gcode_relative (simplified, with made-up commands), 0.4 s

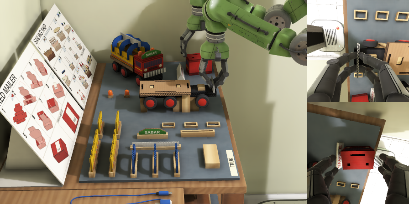R 432 -307 98, 0 0 -100, -98 -20 0, 106, tips 18 -61 146, 18 61 146, -18 61 146, -18 -60 146. L 407 -3 104, 3 0 -100, 100 0 3, 0, tips 18 7 146, 18 -8 146, -18 -8 146, -18 8 146. Base. Camera 578 1554 833, 2 -89 -46, -100 -1 -3

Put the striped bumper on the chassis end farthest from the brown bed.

T1 G91 G1 X0.0 Y0.0 Z0.0 A0.0 B0.0 C0.0 S105.8
T2 G91 G1 X-0.4 Y0.6 Z-5.8 A0.2 B-0.3 C0.1 S0.0
